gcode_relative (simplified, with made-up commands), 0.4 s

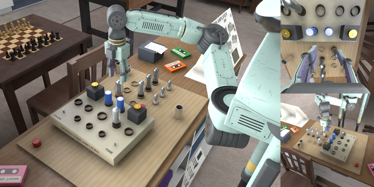R 695 -94 185, 0 1 -100, 100 -7 0, 55. Base. Camera 170 595 785, 40 -67 -62, -84 -54 4

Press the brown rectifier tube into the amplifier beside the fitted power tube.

G91 G1 X32.2 Y-46.9 Z-35.3
